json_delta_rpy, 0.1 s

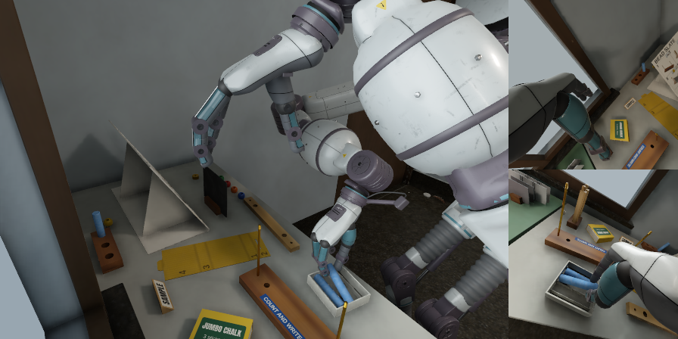R 550 126 837, -3 9 -100, 97 23 -1, 9, tips 22 36 153, 24 75 154, 9 55 79. L 772 205 1210, 0 0 -100, -100 0 0, 119, tips 22 14 152, 30 -130 154, 6 -130 154. Base. Camera 874 630 1400, -21 -86 -46, -97 23 2

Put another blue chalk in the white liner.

{"right": {"position": {"x": -4.1, "y": 2.7, "z": 8.4}, "rotation": {"roll": 0.4, "pitch": 2.1, "yaw": 0.3}, "grip": 0.11, "thumb": {"thumb_x": -0.4, "thumb_y": -2.5, "thumb_z": 0.0}, "index": {"index_x": -0.5, "index_y": 4.0, "index_z": -0.1}}}
